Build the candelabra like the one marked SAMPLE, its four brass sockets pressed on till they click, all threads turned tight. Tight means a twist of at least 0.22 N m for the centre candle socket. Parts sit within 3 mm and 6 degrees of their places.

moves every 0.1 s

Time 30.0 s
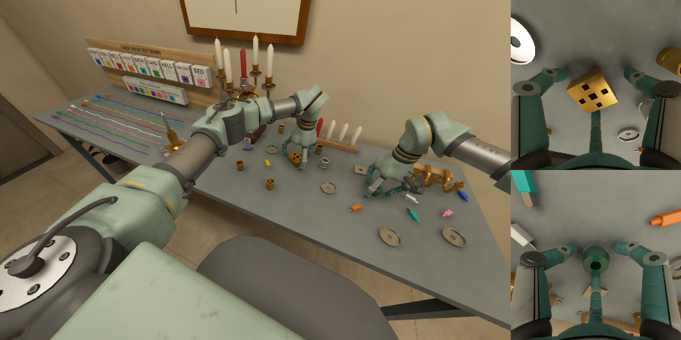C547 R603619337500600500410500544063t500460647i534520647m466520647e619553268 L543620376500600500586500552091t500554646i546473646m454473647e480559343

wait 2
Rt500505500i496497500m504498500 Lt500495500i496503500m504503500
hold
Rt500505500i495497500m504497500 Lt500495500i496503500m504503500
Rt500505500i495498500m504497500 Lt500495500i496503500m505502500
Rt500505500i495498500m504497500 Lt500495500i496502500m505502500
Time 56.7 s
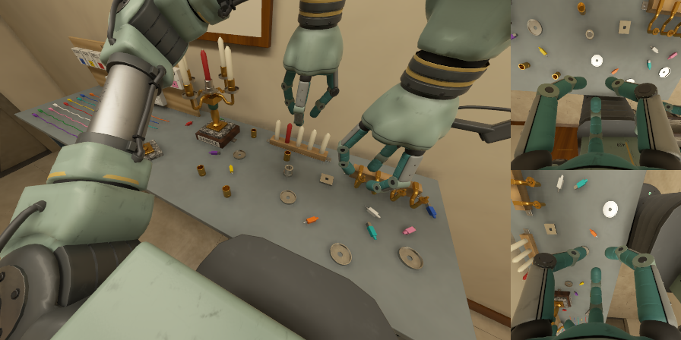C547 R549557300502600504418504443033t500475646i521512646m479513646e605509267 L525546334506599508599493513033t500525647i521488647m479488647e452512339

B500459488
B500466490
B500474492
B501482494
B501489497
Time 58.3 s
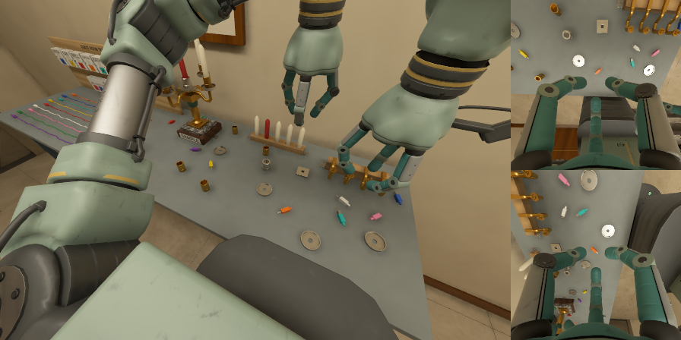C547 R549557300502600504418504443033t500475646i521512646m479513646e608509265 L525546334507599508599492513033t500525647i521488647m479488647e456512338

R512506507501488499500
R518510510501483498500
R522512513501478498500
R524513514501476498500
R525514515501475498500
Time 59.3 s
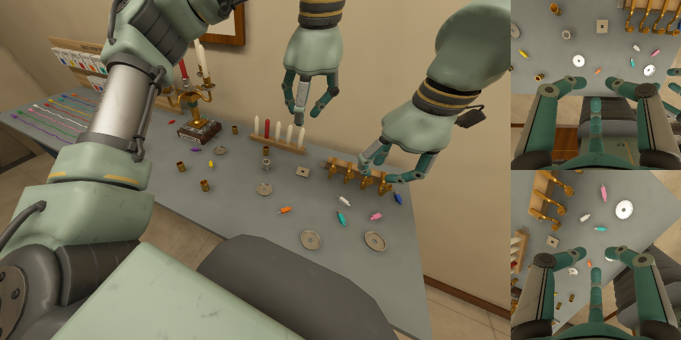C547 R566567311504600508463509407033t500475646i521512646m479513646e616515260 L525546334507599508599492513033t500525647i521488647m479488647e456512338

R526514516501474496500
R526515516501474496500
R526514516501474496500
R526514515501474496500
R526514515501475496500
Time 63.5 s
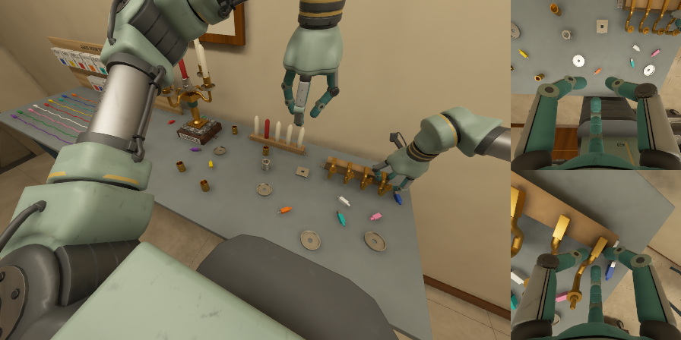C547 R610611340510597520590500456026t500479646i519511647m483510646e623539261 L525546334506599508599493513033t500525647i521488647m479488647e456512338

Rt500504500i495497500m504498500
Rt500499500i495497499m504498500
Ri494497499m504498500
Ri494497499m504498500
Rm504497500
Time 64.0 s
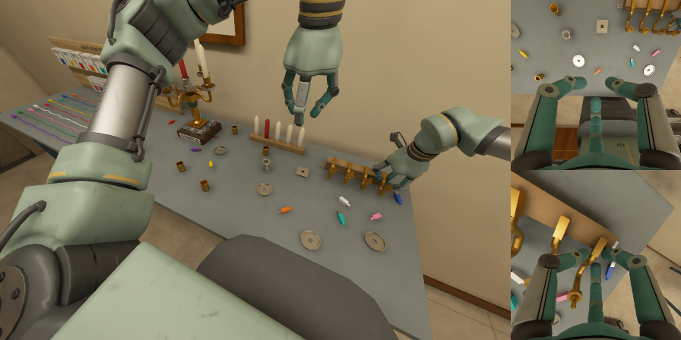C547 R610610340510597520590500456019t500479646i515509647m488507647e623539261 L525546334506599508599493513033t500525647i521488647m479488647e456512338

Ri495497499m504497500
Ri495497500m505497500
Ri495497500m500500499
Ri496498500
Ri495498500
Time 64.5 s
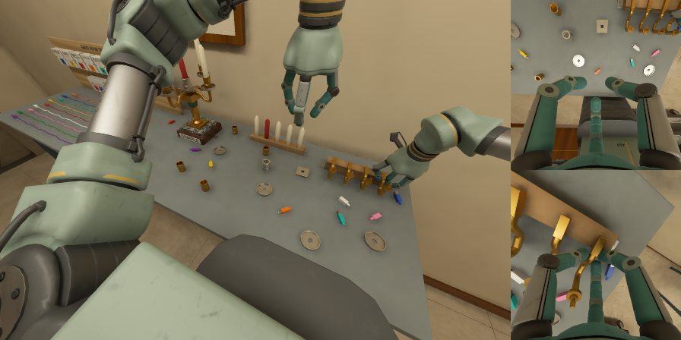C547 R610611340510597520590500456012t500479646i510505647m491505646e623539261 L525546334506599508599493513033t500525647i521488647m479488647e456512338

Ri495497500m499500500
Ri496497500m499500501
Rt500504499i495496497m504497498
Rt500512495i486491489m514492491
Rt500519491i479487482m522488484
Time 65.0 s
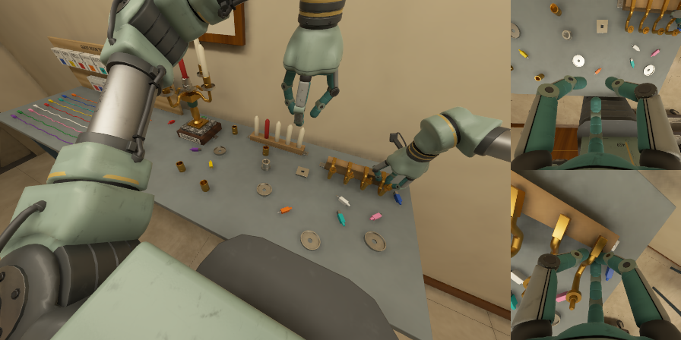C547 R609611340510598520590500456007t500480646i504504646m492505645e623539261 L525546334506599508599493513033t500525647i521488647m479488647e456512338

Rt500514493i484489487m516491489 L500500499
R499495499t500514494m516491490 L504503501501502500500
R499492499 L512509503501504500500
R499484498500499500500 L524519507502507500500
R499477496499498500500 L536528511503511500500
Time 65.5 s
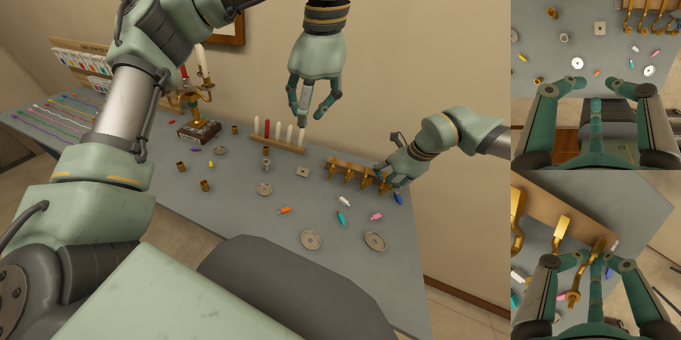C547 R609610339510598520590500456005t500481646i504503645m493504645e623539261 L528549335507599509599493509033t500525647i521488647m479488647e459513338

R500469487499495501500 L545536515504514501500
R501464476498492501500 L551541516504515501500
R502461462497486502500t500515493 L553543517505516501500
R502460450496482503500t500517492i482488486m518490488 L554543517505516500500
R502460443496478503500t500519490i480487483m520489485 L554544517505517501500
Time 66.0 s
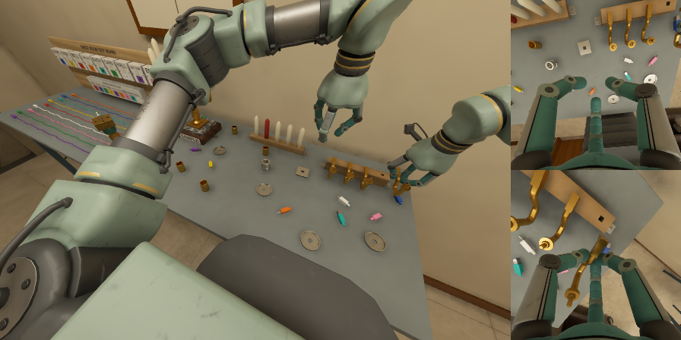C547 R610597330506598518595500468005t500481646i504503645m493504645e627530252 L548565342507599512599494489033t500525647i521488647m479488647e475521339

R502461439496477504500t500521489i477486481m522487483 L554544517505517501500
R502462440496477504500 L554544517505517501500
R502465444496479504500 L553543518505516501500
R501471455497483503500 L551542517505516501500
R499478467498487502500 L548539516505515501500
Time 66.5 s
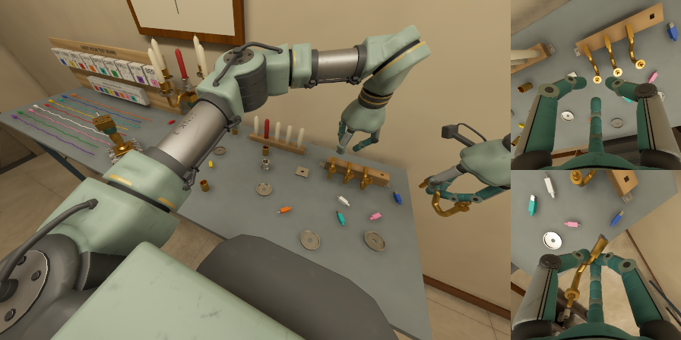C547 R611583308496599514600504497005t500481646i504504645m493504645e633524232 L569583349508598516594498466033t500525647i521488647m479488647e494532334

R499487481 L538531513504512500500
R498493490499496501500 L528522510503509500500
L515513506
hold
L501501500
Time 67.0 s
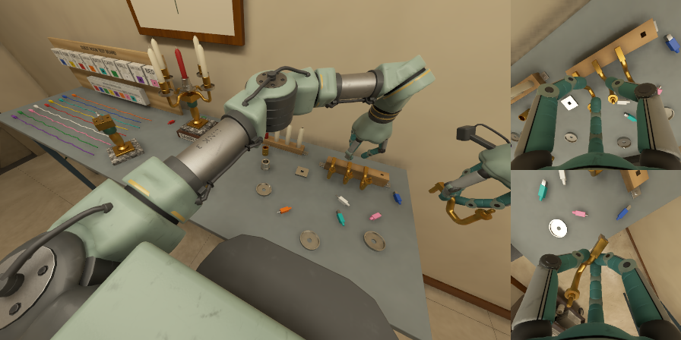C547 R610580303494599513600506504005t500481646i504504645m493504645e634523228 L581592353509598519589500455033t500525647i521488647m479488647e506538329

hold
hold
hold
L498506499
L498514500
L498527500e501525502
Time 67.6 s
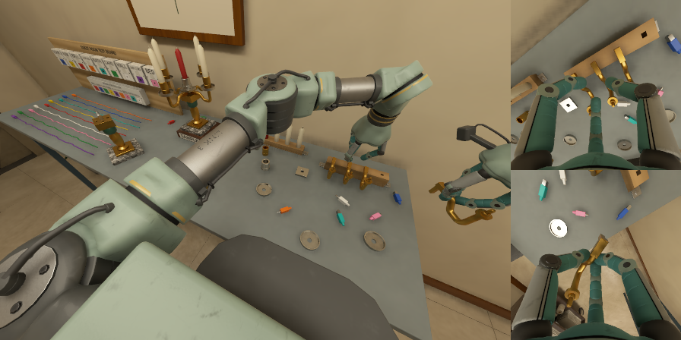C547 R611580303494599513600506504005t500481646i504504645m493504645e634523228 L581595353509598519589500455033t500525647i521488647m479488647e506539329

L498537500e501529502
L498540499e500533502
L498538499501500500500e502527500
L498527499e502522500
L498518499e503514499
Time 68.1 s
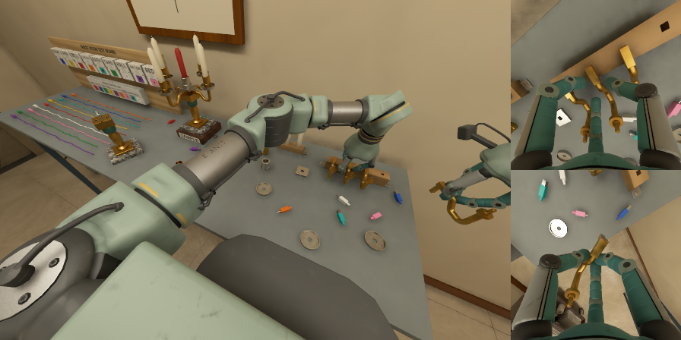C547 R611580303494599512600506504005t500481646i504504645m493504645e634523228 L581609353509598520589501455033t500525647i521488647m479488647e505549330

hold
hold
hold
R499498500
hold
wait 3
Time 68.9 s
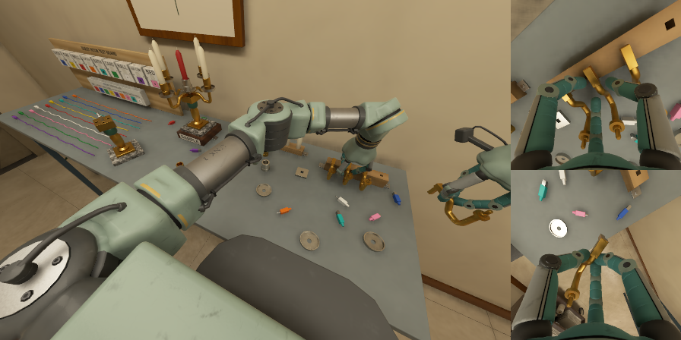C547 R611581303494599513600506504005t500481646i504504645m493504645e634524228 L581612353509598520589501455033t500525647i521488647m479488647e505552330

L498498499
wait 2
Lt500494500i496503500m504502500
hold
Li495503500m504503500
Lt500494500i495503500m505503500
Lt500494500i495502500
